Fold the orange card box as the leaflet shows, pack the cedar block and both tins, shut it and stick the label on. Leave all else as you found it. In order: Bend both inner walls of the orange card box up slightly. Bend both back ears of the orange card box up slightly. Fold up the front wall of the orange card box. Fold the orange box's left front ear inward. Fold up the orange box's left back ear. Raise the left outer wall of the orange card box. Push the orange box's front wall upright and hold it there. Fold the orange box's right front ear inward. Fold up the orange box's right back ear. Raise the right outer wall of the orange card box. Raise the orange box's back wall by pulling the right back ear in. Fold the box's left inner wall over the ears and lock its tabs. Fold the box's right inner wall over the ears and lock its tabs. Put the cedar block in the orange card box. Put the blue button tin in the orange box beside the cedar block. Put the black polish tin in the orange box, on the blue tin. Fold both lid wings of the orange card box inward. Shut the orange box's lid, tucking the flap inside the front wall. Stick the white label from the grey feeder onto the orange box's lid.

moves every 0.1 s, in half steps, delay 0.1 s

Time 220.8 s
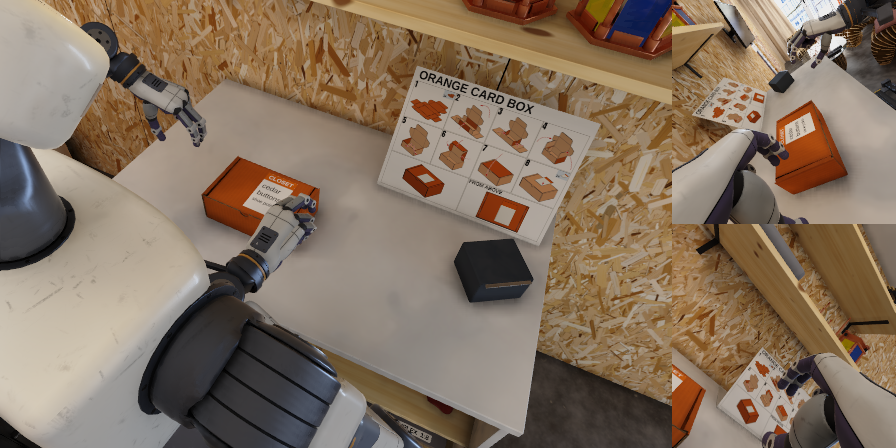C550 R496659388552559562524421556051t515514625i523580625m506579625r490540566l479539559e530673296 L428660443517599496404517522070t515496624i524411625m506411625r490460566l479461560e343637397

hold
hold
hold
hold
hold
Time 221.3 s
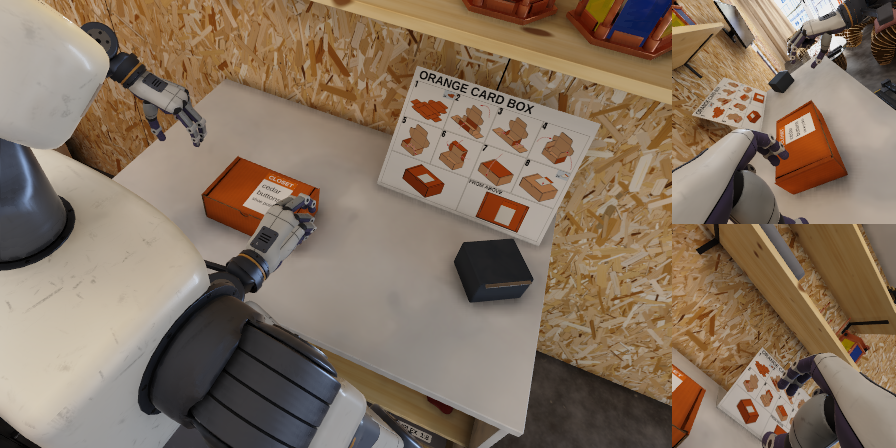C550 R496659388552559562524421556051t515514625i523580625m506579625r490540566l479539559e530673296 L428660443517599496404517522070t515496624i524411625m506411625r490460566l479461560e343637397

done
